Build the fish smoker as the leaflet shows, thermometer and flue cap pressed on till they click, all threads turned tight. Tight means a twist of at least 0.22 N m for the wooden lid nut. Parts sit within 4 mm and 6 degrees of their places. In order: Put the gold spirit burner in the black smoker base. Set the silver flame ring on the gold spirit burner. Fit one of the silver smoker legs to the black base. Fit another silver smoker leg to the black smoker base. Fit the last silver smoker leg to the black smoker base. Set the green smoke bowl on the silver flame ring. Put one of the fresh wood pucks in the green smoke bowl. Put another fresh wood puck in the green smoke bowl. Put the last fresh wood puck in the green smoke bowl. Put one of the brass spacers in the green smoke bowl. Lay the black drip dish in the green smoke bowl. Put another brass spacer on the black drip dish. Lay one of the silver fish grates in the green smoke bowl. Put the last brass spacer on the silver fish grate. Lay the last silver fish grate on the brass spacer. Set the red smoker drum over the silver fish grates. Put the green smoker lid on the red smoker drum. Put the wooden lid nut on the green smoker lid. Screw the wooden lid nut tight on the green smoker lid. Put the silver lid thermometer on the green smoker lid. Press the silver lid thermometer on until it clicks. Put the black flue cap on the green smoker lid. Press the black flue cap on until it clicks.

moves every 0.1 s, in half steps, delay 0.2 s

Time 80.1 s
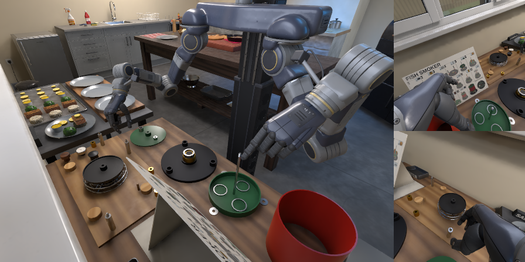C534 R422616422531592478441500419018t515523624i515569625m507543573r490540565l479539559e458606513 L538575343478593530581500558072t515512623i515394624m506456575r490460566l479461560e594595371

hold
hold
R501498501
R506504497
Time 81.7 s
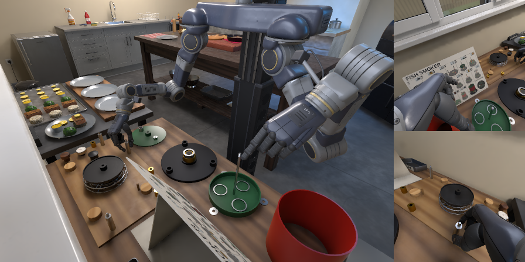C534 R425635416532592476440501420008t516531625i516565625m506543574r490541566l478539559e467611510 L538575343478593530581500558072t515512623i515394624m506456575r490460566l479461560e594595371

Rt499505500i500496500
Rt500502499i500498499
Rt501507498i501493498m500500499r500500498l501500498
Rt501512496i502488496m501500497r500500497
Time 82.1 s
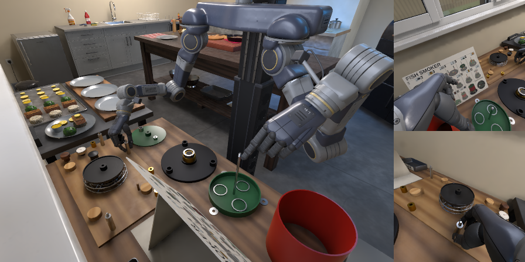C534 R425635416532592476440500420004t515534625i516562626m506543574r490540566l478539560e467611510 L538575343478593530581500558072t515512623i515394624m506456575r490460566l479461560e594595371

Rt501514495i502486495r500500497l501501497
Rt501514495m500500497r500500497
R501490501m500500497r500500497l501500497
R503472503497500500500m500500497r500500497l500500498
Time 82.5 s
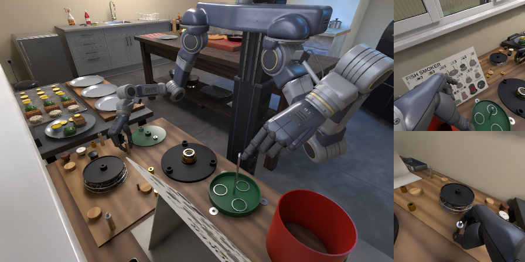C534 R425635416532592476440501420002t515535624i516561625m507543572r490540564l479539558e467611510 L538575343478593530581500558072t515512623i515394624m506456575r490460566l479461560e594595371

R514458500497498500500i502487496m500500497r500500497l500500498
R544454495500496500500m500500497r500500497l500500498
R572454486500492500500e503502497
R590462481499490499500t502513496m500500497r500501498l500501498e508506494
